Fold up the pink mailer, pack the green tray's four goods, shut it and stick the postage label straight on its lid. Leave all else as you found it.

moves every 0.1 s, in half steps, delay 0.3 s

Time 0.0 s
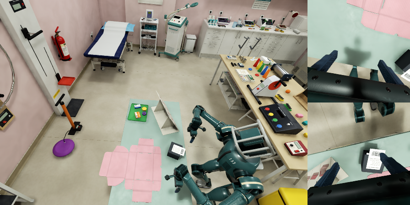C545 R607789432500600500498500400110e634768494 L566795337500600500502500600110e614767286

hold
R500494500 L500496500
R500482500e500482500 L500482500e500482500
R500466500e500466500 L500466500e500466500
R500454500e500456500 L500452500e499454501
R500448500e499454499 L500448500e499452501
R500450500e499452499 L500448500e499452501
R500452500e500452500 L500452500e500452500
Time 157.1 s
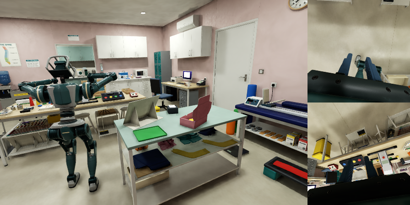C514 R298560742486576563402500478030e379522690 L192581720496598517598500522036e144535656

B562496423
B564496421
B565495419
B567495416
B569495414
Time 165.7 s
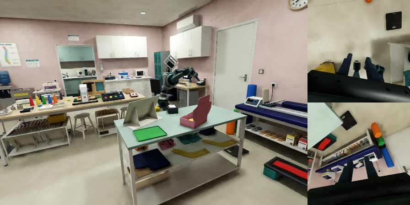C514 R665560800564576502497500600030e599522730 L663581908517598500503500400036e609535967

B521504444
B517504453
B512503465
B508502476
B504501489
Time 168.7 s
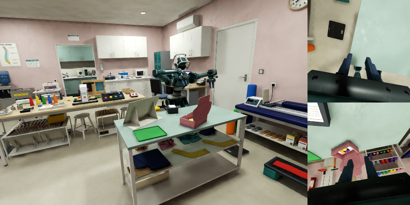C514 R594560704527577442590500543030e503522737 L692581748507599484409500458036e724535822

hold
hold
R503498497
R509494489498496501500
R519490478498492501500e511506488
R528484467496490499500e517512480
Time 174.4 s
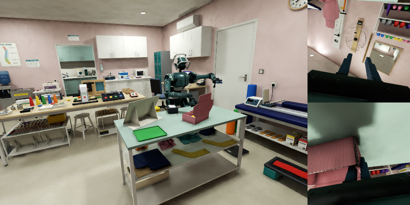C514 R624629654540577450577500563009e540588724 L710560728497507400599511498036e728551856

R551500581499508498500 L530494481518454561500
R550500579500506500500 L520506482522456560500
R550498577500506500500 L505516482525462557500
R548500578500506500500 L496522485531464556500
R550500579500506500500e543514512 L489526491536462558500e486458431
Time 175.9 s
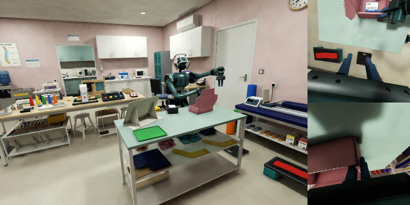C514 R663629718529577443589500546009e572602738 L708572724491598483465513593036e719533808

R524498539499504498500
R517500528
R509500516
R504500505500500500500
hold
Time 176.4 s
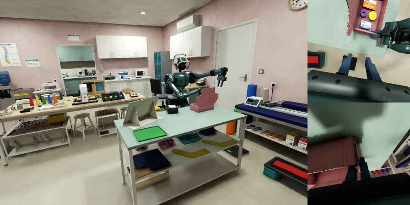C514 R672629731527577442591500542009e584602746 L706572725475597495458494590036e715535801

hold
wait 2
B498502500
B492507500
B483515499
B474523498
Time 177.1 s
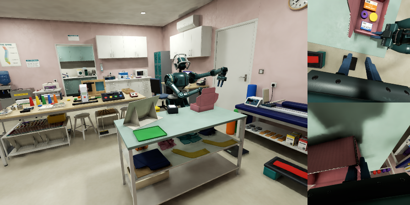C514 R672629733527577442591500542009e586602747 L706572725476597494458495590036e715535801

B468529498
B467531498
B468530497
B472526497
B479519498
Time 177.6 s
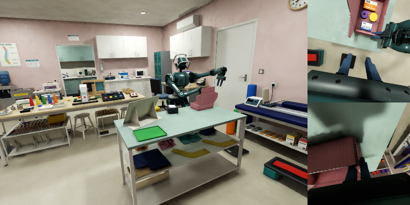C514 R677629747527577442591500542009e589602760 L710572739476597495458495591036e719535813

B488511500
hold
hold
hold
hold
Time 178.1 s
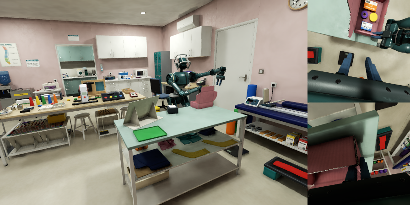C514 R681629762527577441591500541009e594602777 L715572754476597494459495591036e724535830

hold
R500498500500500500514
R500498500500500500513
R499494502
R497490505
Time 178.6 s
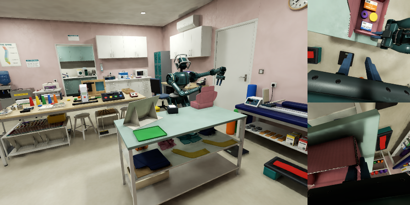C514 R681629761526577441591500541010e594602777 L714572753476597495459495591036e724535829

R493474510
R486454515500498500504
R470438511503490503500
R454432499504478507503
R439434478507466510500
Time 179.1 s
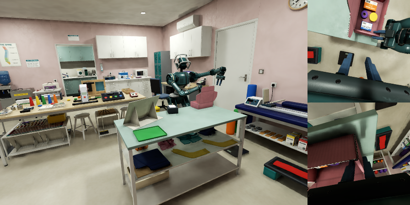C514 R680624763527577441591500541022e595602776 L714572753476597495459495591036e724535830

R428442461508456512500e423474437
R421448450508452514500
R420452446510452514500
R421456444510450514505
R421460442508452514500
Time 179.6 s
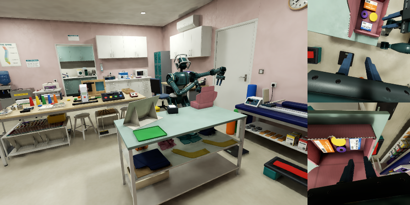C514 R665608759535581454576504565026e584598766 L714572753476597495459495591036e724535830

R418458439508452514497
R419460442511452516500 L499502496
R421460442510452514500e425438472 L492510481502500501500
R420462440510452514500e433434476 L483518463505500503500
R426460432510452514500e450428479 L475526449507500502500
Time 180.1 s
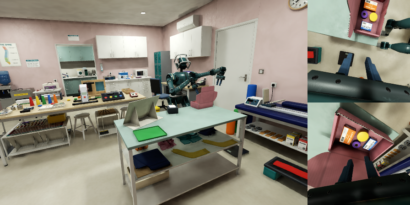C514 R643596744540589479539504592028e560589755 L714572753476597495459495591036e724535830

R439462426510450514504e474424481 L475532443507500502500
R461464416510450514500e506420479 L480534447505500503500
R478468409510452514504e538412479 L485534456502500501500
R492476415508456512500e558418483 L490528467
R498482423505460511500e571428492 L495522476
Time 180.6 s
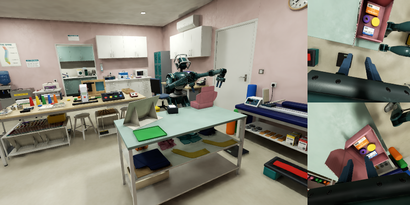C514 R625585726533594504495498600032e545572749 L710578742474596499459489590036e715537817

R509492431505468509500 L497512484
R519504438502480506500
R524516455499488504500
R526520469499494502504
R520518482
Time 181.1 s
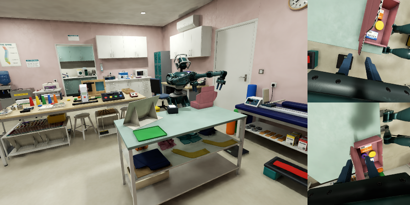C514 R624580705520596520462489592035e561552746 L708584735473596500459489590036e705540808

hold
R501504498498502501497
hold
hold
hold
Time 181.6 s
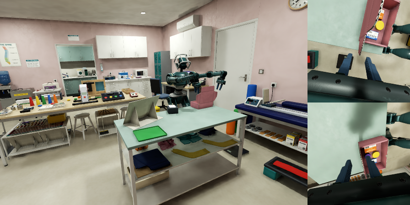C514 R628584699518596520459489590038e577547748 L708584735473596500459489590036e705541807

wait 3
L499500498
hold
hold
R501504502 L498504501
R505526511497498503500 L490524503501502496500
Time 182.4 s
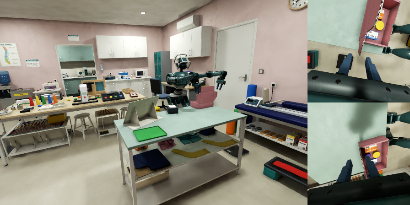C514 R628584699518596520459489591036e577547748 L708584735473596500459489590036e704541807

R508550521493498506503 L483546507500500492503
R508558519 L483556507500500494500
R505550511498500501484 L488550503499500498484
R504536505500500500500 L492538500
R501524504500500500470 L496524501500500500471
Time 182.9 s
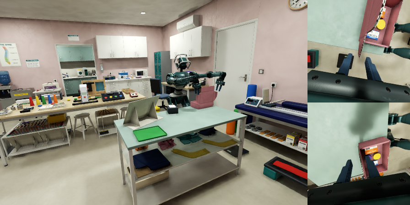C514 R629589701516597518459490590038e573552747 L706589735476597500459490591038e708542809

R501512504 L498512501
R500506500500500500480 L500504500500500500481
L500500500
R500498500 L500498500
hold
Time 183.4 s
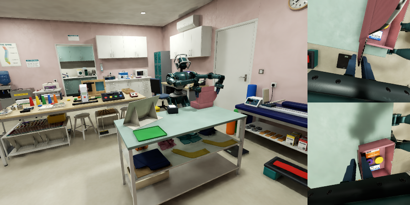C514 R630598703515597517459491591011e570558747 L704598736477597500459490591010e710546811

R500500500 L500500500
hold
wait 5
R496498509498520501500e471500494 L495498510499482498500
R491498519496540501500e444512493 L489496518498460494500e541482542
R492496531492560502500 L481496526496440495500
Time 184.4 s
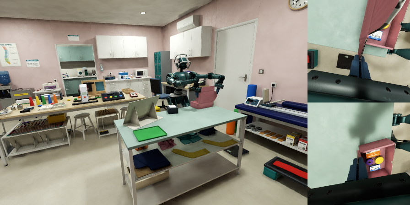C514 R630598703515597517459491591002e570558747 L704598736477597500459490591002e710547811

R494496537493574504500 L475496528498426494500
R500498542495582504500 L468496526498418494500
R506500542495588504500 L463498523498412494500e516470527
R512500542495588506500 L459498518501412496500e501466510
R518502541497588505500 L458500512501412496500e488470493
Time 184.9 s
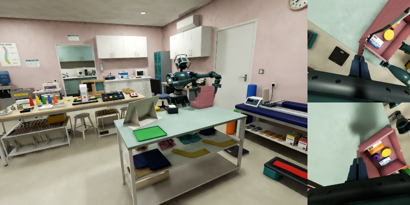C514 R629597709519598503506496600002e557562746 L700597742485598489421495561002e720543821

R523504537497588503500 L456502507501412496500e480476483
R525506534494582502500 L457504502497418497500e474476476
R522508533491570496500 L460506505491430496500
R516514533483556490500 L464512511482444495500
R505526538470536484500 L469524522468464489500
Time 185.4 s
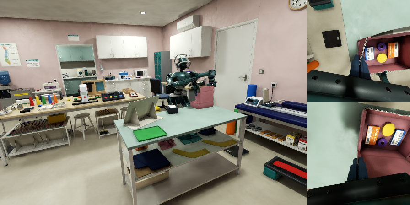C514 R632598720512598487577499564002e555564747 L689598746503598482401500484002e720536823

R493536542460518478500e450532508 L474534531456482486500
R488540539461506480500e451530510 L477538534458494485500
R488540529469498486500 L483536528469502486500
R490542522471494488500 L488538522473506485500
R489546520471494488500 L489542520472506483500
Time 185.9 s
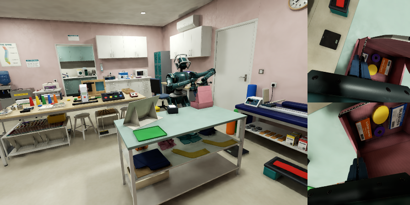C514 R633603729517588457595497531002e552570748 L682603751521588458414496449002e719531824

R490548515472494489500 L492542517474508483500e495534483
R493544512473492493500 L493538512477508484500e492532481
R496532507485494498500 L495524506486506489500
hold
hold
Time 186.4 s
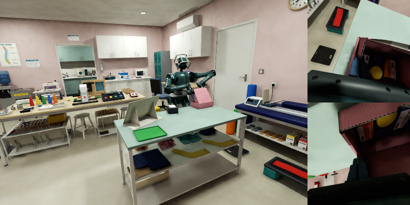C514 R630612735529568433593495536002e542578751 L680612757530569434412495453002e721537824

hold
R502510499501496504514 L500506494499504496500
R501508502502496506515 L502510493496506495500
R496500509502496508500 L502512493494506495500
R490488517500498506505 L501512498493502496500
R485482534499498502500 L501510498495500497500
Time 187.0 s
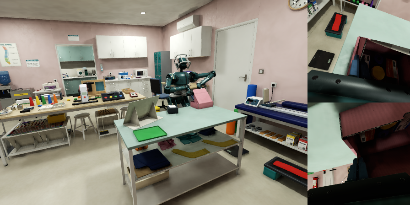C514 R630614736531564430593497537004e541580753 L679614758532564430411495455002e721540822

R476480540e494494500 L501508498497500497500e504520501
R463488523e474488503
R456496500499498498503
R468496491498488486500
R485492492495478476503
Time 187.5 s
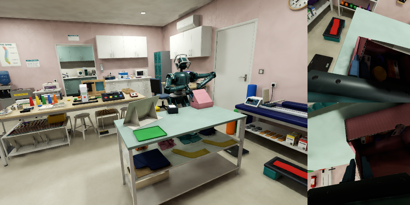C514 R627611742530565431592500540018e540580752 L679616758532559426409496458002e721544822

R494488493492472473500
R494486495488470474503
R495486497486470479500
R495486497482470482503
R498484494479468485500
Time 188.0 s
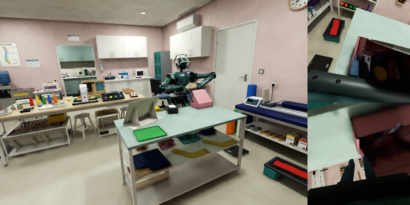C514 R620609742548557434585489552024e521576759 L679616758532559426409496458002e721545822

R500482494475464486500
R502480493470462490500
R504478493468460491505
R507478494467458493500
R505480496465458496503
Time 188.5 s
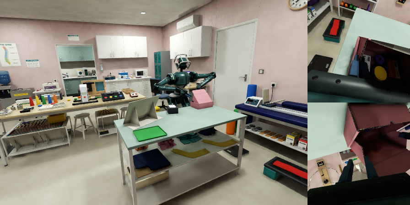C514 R619604740574537443564489576030e504570769 L679616758532559426409496458002e721545822

R503486497472466498500
R504490499480476497500
R504492501485480498500
R506494500485482500500
R506492498481480499503
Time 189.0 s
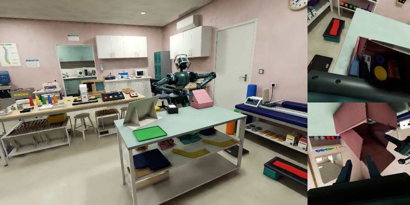C514 R620599739592519465533512594038e498570775 L679616758532559426409496458002e721545822

R505490496476474497500e517590537
R503490495474468495503e530590531
R503486495471466492500
R505482496470464490503
R506486498474466489500
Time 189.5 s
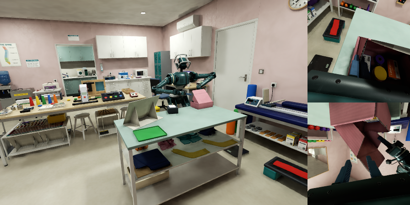C514 R621597739597513482514528595041e500585782 L679616758532559426409496458002e721545822

R506486498476468490503
R504488499476472490500
R502490499478474490503
R502492499481474491500
R502492499481474493503
